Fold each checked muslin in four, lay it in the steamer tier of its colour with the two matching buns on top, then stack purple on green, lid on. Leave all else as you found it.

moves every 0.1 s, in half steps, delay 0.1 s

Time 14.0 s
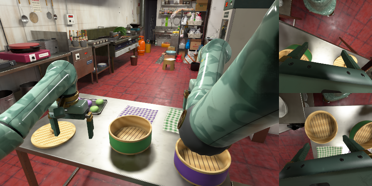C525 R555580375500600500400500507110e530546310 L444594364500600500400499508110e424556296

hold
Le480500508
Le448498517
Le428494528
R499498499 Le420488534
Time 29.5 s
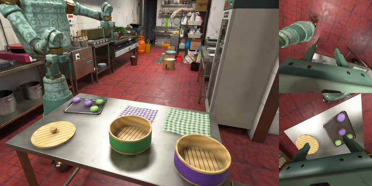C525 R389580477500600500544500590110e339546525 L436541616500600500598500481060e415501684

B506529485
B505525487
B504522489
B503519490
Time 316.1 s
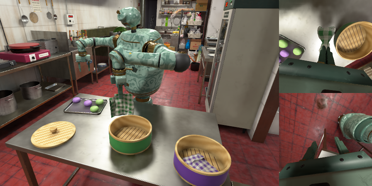C525 R385605582500600500594500534060e390555655 L475597445500600500529500404002e547547439

L505502485501500501500
L511506468
L515508460504500502500
L514510455504500502500
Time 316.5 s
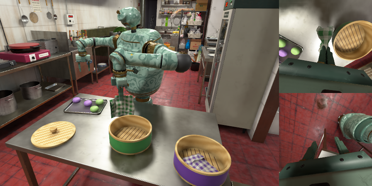C525 R385605582500600500594500534060e390555655 L477599439499600502529502404002e550548439

L515510454504500502500
L515510454504500502500
L515510454
L514514455503500500500
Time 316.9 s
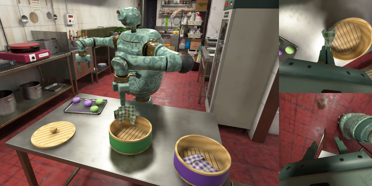C525 R385605582500600500594500534060e390555655 L480601429498600505529506404002e552549440

L513516458504500502500
L512518460506500503500
L513522461506500503500
L513522464504500502500
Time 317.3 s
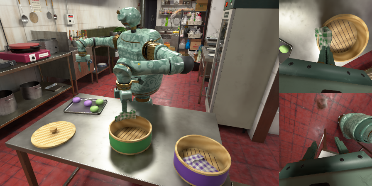C525 R385605582500600500594500534060e390555655 L483605420497599510529510405002e552550440

L511522468504500502500
L507518472504500502500
L505510485
L502502496
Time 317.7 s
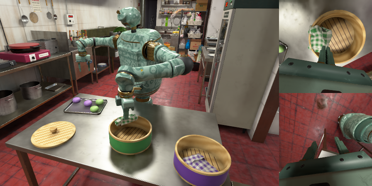C525 R385605582500600500594500534060e390555655 L485609414496599513529514405002e551551440

L501498501500500500500
hold
L500500500
L498492507
L495480518
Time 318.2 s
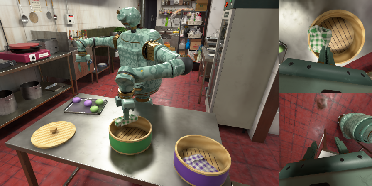C525 R385605582500600500594500534060e390555655 L485609415496599513529514405002e552551440

L492468526
L491462532503500500500
L490460531
L492456526
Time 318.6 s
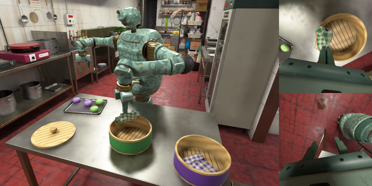C525 R385605582500600500594500534060e390555655 L483601421496599513529514405002e552549440

L493452522
L495448515
L497448508
L500450500504500502500
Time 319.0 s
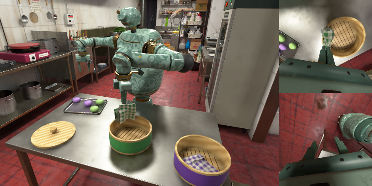C525 R385605582500600500594500534060e390555655 L481590424496599514529514405002e551547440

L505454487507500502500
L508464474510502502500
L512478465511500503500
L512488462511500503500
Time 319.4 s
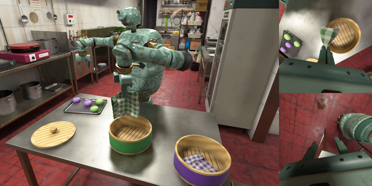C525 R385605582500600500594500534060e390555655 L483583419494598521528522407002e550546439

L509496471
hold
L503500497500500500500
L501498501
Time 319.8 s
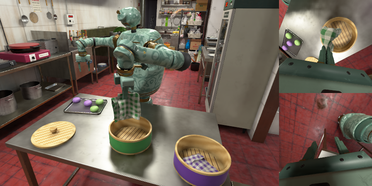C525 R385605582500600500594500534060e390555655 L484582415493597524528524407002e548546439

hold
hold
hold
hold
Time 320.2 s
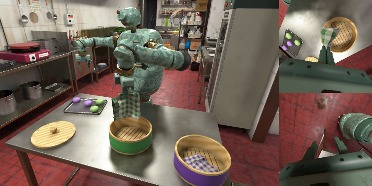C525 R385605582500600500594500534060e390555655 L484582415493597524528525407002e548545439

hold
hold
hold
hold
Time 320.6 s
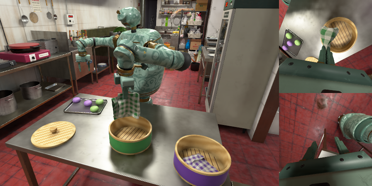C525 R385605582500600500594500534060e390555655 L484582415493597524528525407002e548545439

hold
hold
hold
hold
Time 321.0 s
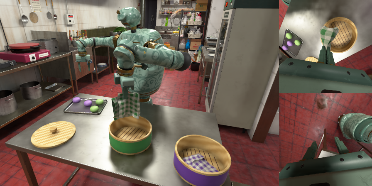C525 R385605582500600500594500534060e390555655 L484582415493597524528525407002e548545439

hold
hold
hold
hold
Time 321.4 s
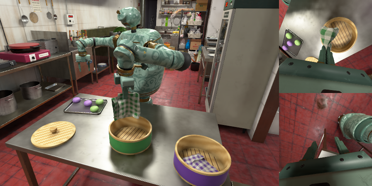C525 R385605582500600500594500534060e390555655 L484582415493597524528525407002e548545439

hold
hold
hold
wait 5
L500518500
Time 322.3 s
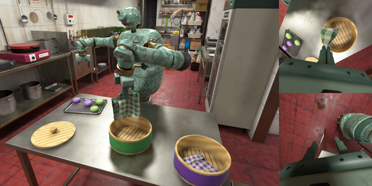C525 R385605582500600500594500534060e390555655 L484582415493597524528525407002e548545439

L503538500
L503550500
L501552501
L500554506
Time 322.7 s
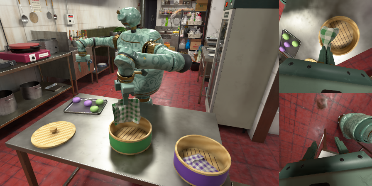C525 R385605582500600500594500534060e390555655 L484592415493597524528525407002e550548439

L498550510
L496542517501500501500
L495534521503500503500
L495532521504500502500
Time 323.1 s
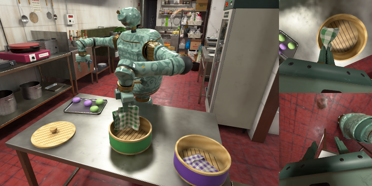C525 R385605582500600500594500534060e390555655 L483602418493597525528526407002e551550440

L496532520504500502500
L496530514504500502500
L498528507504498502500
L500516503
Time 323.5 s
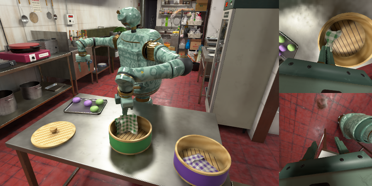C525 R385605582500600500594500534060e390555655 L482609421492596528528529408002e551552440

hold
hold
hold
hold
L498486507504502502500
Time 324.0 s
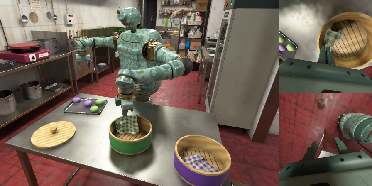C525 R385605582500600500594500534060e390555655 L482610421491596528528529409002e551552440

L495476515
L496482517504500502500
L498496513507500502500
L501514501507502502500
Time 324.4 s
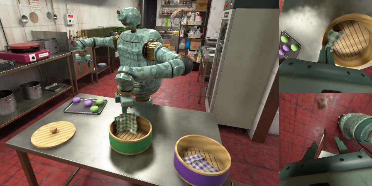C525 R385605582500600500594500534060e390555655 L482607424490594531527533410002e551551440

L505528487
L509528471
L510522461e489498497
L513522458
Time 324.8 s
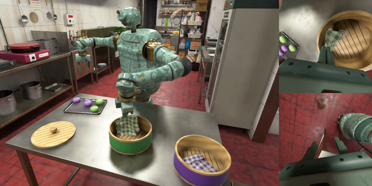C525 R385605582500600500594500534060e390555655 L483612419490594533526535410002e549552439

L515524457
L513528458
L512528460
L513528461
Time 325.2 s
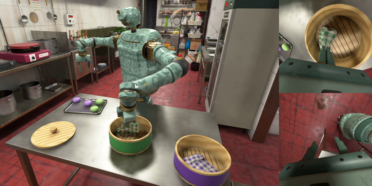C525 R385605582500600500594500534060e390555655 L486618410490594533526535410002e545554438

L512528462
L510528464
L509526468
L509526471
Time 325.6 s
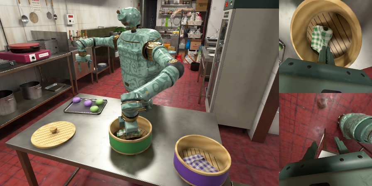C525 R385605582500600500594500534060e390555655 L488625402490594533526535410002e540557437

L507522475
L505512487
hold
L500498500
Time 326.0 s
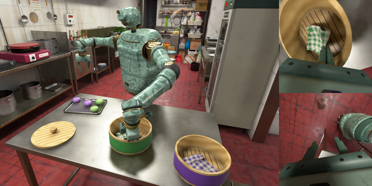C525 R385605582500600500594500534060e390555655 L489628398491594533526534410002e537558437

L500498500
L500500500
L502502496499498501500
L505506490497498500500
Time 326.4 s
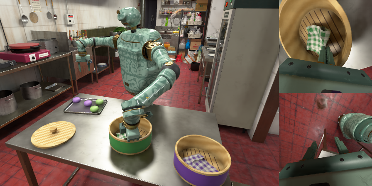C525 R385605582500600500594500534060e390555655 L489628398490594533527534410002e536558437

L506508489
L503508489497498500518
hold
hold
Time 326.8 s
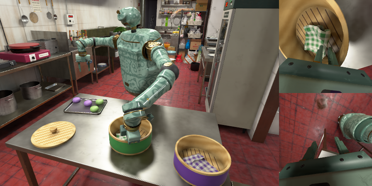C525 R385605582500600500594500534060e390555655 L490630396490595531528532410020e535559436

hold
L501500499499500499500
L505494487492500497500
L507486481481500493500
L507464493471500491500
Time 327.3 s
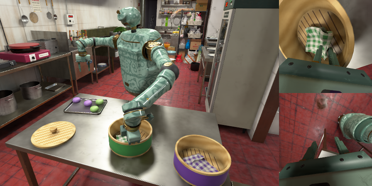C525 R385605582500600500594500534060e390555655 L491629394492596527528528408020e537558437

L505442514468500491500
L513426532474500492500
L522424542481500493500
L523436541487502495500
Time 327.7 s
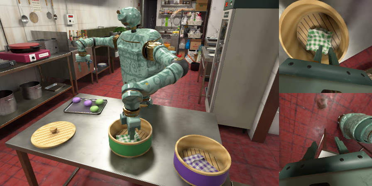C525 R385605582500600500594500534060e390555655 L493616398498600505530505405020e552552440

L520454531493502498500
L510474518
L504492507501500499500
hold
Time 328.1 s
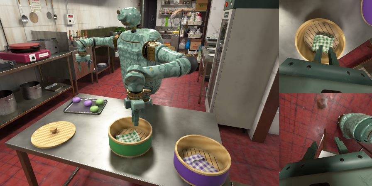C525 R385605582500600500594500534060e390555655 L496608403499600499529500404020e558550442

hold
L489500518500498500540
L475498538500498500540
L460498563500496500538
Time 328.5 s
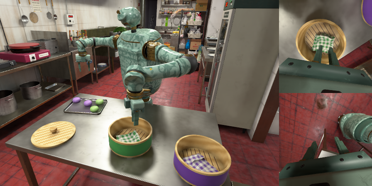C525 R385605582500600500594500534060e390555655 L494608406499600500530500405044e557550442

L448500580501496499500
L443500586501494499500
L443498586500494500500
L445498588500496500500e462492485
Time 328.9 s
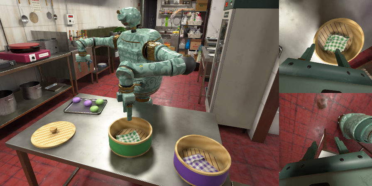C525 R385605582500600500594500534060e390555655 L483608422500600500534500406067e552551440

L445498588503496500500
L443498586503494500500
L445500588500494500500
L445500588500494500500
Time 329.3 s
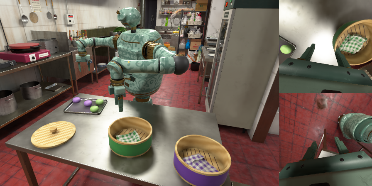C525 R385605582500600500594500534060e390555655 L470608441500600500537500407067e541549437

L443498586501494501500
L443498586503494500500
L443498589501496499500
L442498588500496500500
